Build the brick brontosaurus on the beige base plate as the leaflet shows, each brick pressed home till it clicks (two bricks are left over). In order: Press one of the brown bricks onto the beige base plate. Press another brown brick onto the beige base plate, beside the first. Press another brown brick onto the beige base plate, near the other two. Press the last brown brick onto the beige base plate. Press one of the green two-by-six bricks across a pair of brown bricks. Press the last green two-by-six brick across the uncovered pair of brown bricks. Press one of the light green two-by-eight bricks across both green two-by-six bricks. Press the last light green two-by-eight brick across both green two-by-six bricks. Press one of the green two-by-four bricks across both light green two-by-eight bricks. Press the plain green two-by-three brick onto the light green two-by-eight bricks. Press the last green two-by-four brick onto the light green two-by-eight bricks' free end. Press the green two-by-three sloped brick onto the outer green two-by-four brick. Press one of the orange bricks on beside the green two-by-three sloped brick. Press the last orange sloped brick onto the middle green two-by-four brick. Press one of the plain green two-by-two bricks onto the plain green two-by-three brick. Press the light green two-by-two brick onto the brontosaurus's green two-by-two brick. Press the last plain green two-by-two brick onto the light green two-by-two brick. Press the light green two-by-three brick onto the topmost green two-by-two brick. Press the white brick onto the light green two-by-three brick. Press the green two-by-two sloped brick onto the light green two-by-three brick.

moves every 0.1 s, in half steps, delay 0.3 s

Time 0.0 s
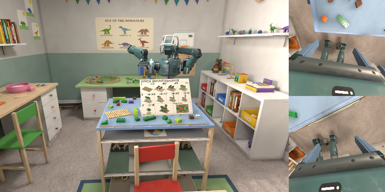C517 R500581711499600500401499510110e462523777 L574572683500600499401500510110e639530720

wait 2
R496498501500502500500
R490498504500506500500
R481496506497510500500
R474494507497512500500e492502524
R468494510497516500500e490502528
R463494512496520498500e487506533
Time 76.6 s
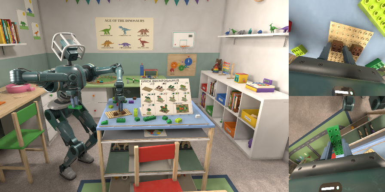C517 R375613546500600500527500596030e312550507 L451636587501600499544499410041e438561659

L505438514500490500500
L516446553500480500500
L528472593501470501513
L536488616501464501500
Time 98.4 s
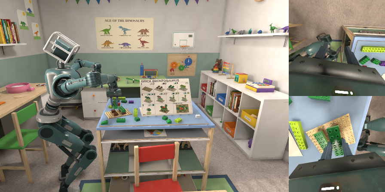C517 R442623573501600500406501466030e428552501 L384612680500600500599500487054e323557724

hold
hold
R503506500501500501500
R503510500
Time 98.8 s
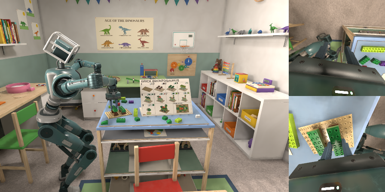C517 R441628573500600500409501458030e429555502 L384612680500600501599500487054e323557724

R500512500501502501500e500498500
R500512500
R500510500
R500510500
R500516500
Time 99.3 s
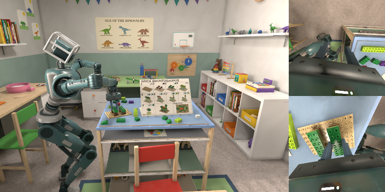C517 R442630573500600501409500458030e429555502 L384612680500600501599500487054e323557724

R500528500
R500536500
R499542499
R499544499
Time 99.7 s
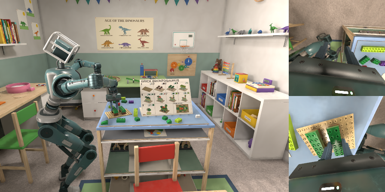C517 R442631574500600501409500458030e430555503 L384612680500600501599500487054e323557724

hold
R499538499
hold
R499534499
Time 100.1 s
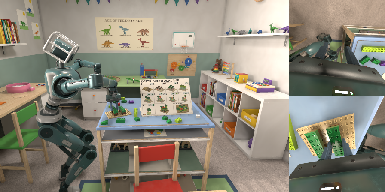C517 R442632574500600501409501458031e430556503 L384612680500600500599500487054e323557724

R500518500
R500500500500500500500
R500494500
R499492499
R499498499501500501500
R500504500
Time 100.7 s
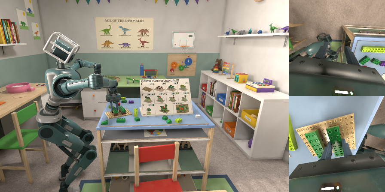C517 R442632574500600501409501458031e430556503 L384613680500600500599500487054e323557724

R500508500
R500508500
R500518500
R500528500500500500500
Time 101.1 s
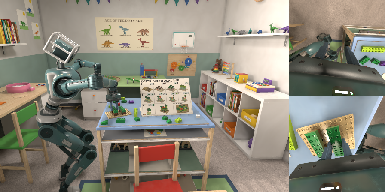C517 R442632573500600502409500458031e429556502 L384612680500600501599500487054e323557724

R500536500
R500538500
R500538500
hold
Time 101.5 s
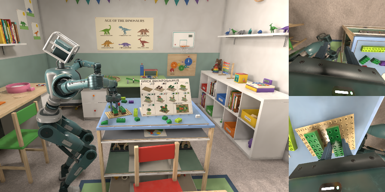C517 R442633573500600502409501458031e430557502 L384612680500600501599500487054e323557724

hold
hold
R500520500e503500506
R500506500500500500511
R500502500
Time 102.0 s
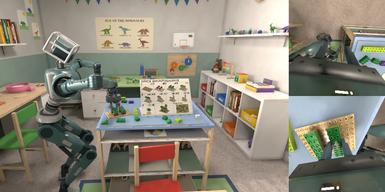C517 R442633573500600502409501458030e430557503 L384612679500600501599500487054e323557724

hold
hold
R501494499
R501462499497504497500
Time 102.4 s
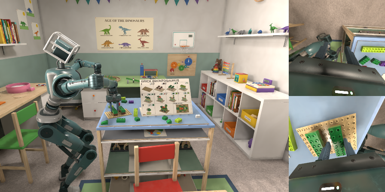C517 R442633574500600501409501458041e430556503 L384612680500600500599500487054e323557724

R508432500493506493500
R542430510485514487500
R582448522475522482500e523450576
R606472531470526479500e532456606
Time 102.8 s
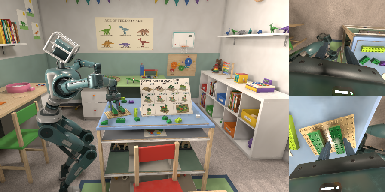C517 R442628573502600500409502460041e429555502 L384612680500600501599500487054e323557724

R614490534469526477500
R613510529468524480500
R604526525471522483500
R577544511474520486500
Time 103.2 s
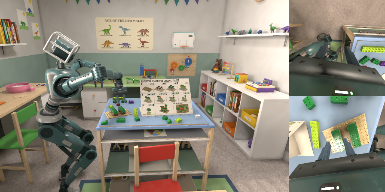C517 R459619578513597481404508474041e433546516 L384612680500600501599501487054e323557724

R548552499481514488500
R523538495490506492500
R509516498497502497500
hold
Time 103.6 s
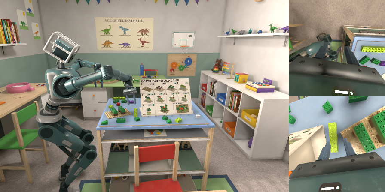C517 R478625581518590459402513487041e439549539 L384612680500600501599500487054e323557724

hold
R504518496500502500500
R512534492503504500500e510534493
R517544490
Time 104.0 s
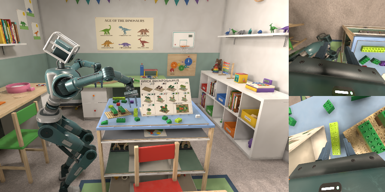C517 R480628581519588456402515488041e440552543 L384612680500600501599500487054e323557724

R518542487
R513530491
R509518495
R504508499500500500500
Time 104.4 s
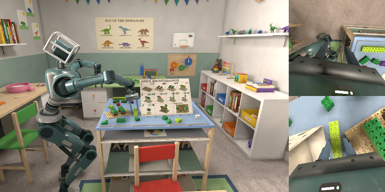C517 R483635579518588457402515490041e441557542 L384612680500600501599500487054e323557724

R500504500
hold
hold
R500500500500500500460
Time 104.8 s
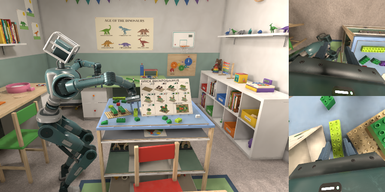C517 R485638578518588457402515490041e442560542 L384612680500600500599500487054e323557724

hold
hold
hold
R499496501
R488474508500496500500
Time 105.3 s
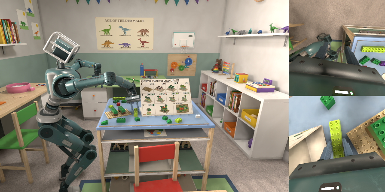C517 R484638578518588457402515490033e442560542 L384612680500600500599500487054e323557724

R475446517501488501500
R469434525507464507500
R469436531509440513500
R466446539509428516500
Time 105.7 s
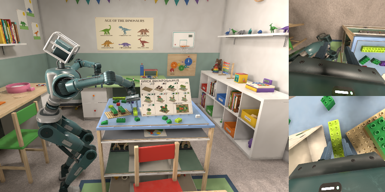C517 R483635579519589457402515488031e441558542 L384612680500600500599501487054e323557724

R458454549506424519500
R454462553505424520500
R452466554503426521500
R455472549502436520500e496486504
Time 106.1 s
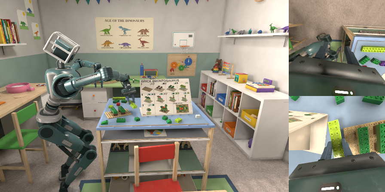C517 R475622587526593473415509448031e439550535 L384612680500600500599500487054e323557724

R464476541501446516500
R479486524500468508500
hold
hold
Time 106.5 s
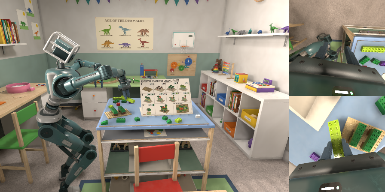C517 R466615598523597489450501413031e438548533 L384612680500600500599500487054e323557724

R500502500500500500500
R500500500 B500500499
B500498490
B499493475
B498488457
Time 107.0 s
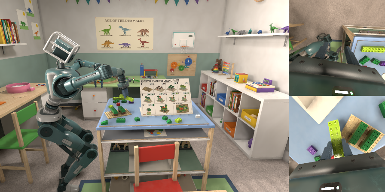C517 R464614600521597491459500409031e438547534 L384612680500600500599500487054e323557724

B497485443
B496483435
B496483433
B497483437
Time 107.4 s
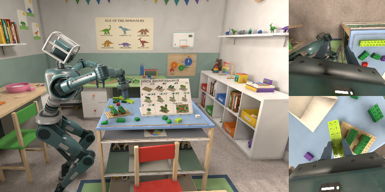C517 R466613585520597489451500413031e434547524 L393612671500600500598500478054e333557721

B498486446
B498490460
B499495478
hold
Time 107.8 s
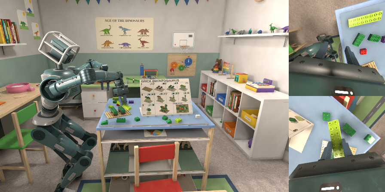C517 R463613552518597485435500424031e421547499 L408612651500600501592501460054e359557711

hold
hold
hold
hold
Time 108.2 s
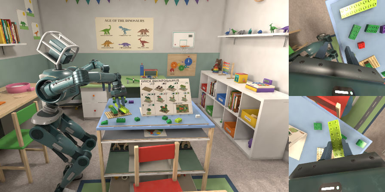C517 R461613543517597484431500428031e414547489 L412612645500600501589501455054e370557706

hold
R492502518497476497500
R485506538493452493500
R480508553492434488500
R479510560494426487500
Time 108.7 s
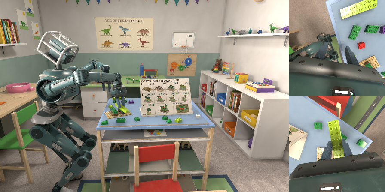C517 R461613543517597484431500427031e414547490 L412612645500600501589500455054e369557706

R476510565496422487500
R474512567499422487500e503502503
R474516564501424486500e501504499
R476518560503428486500e502512496
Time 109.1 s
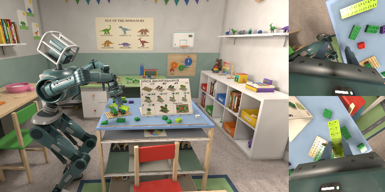C517 R458615553531595490469500405031e415547491 L412612645500600501589500455054e369557706

R479524549503442489500
R486526535503458492500
R493522520503478497500
R498514507
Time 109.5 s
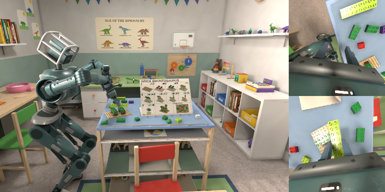C517 R453618567541591510524500403031e416548492 L412612645500600501589500455054e369557706

R500508500500498500500
hold
hold
hold
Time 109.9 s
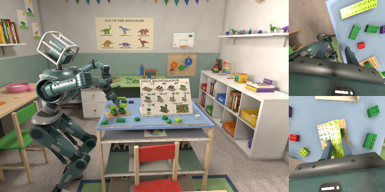C517 R451622572541589520542500409031e417552491 L412612645500600501589500455054e369557706

R496502498501502501500
R493506498503502506500
R494508497
R499510499
R500510500
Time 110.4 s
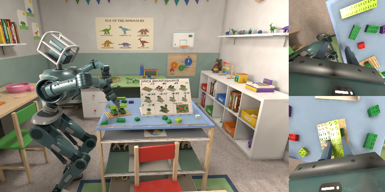C517 R450623572541589520543500410031e417552491 L412612645500600501589500455054e369557706

R500510500
R500518500
R499528499
R499534499
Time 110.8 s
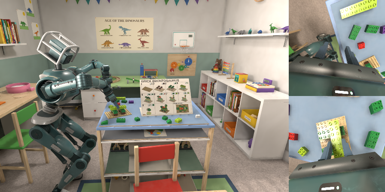C517 R450625572539590520542502409031e417553491 L412612645500600501589500455054e369557706

R497538500
R497538500
hold
hold
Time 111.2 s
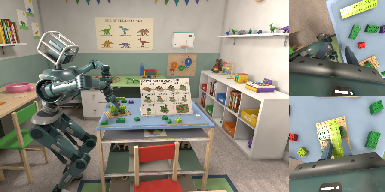C517 R450626571541589521542502409031e417554490 L412612645500600501589500455054e369557706

R497516500498500504500
R500498500499500501500
R499492501
hold
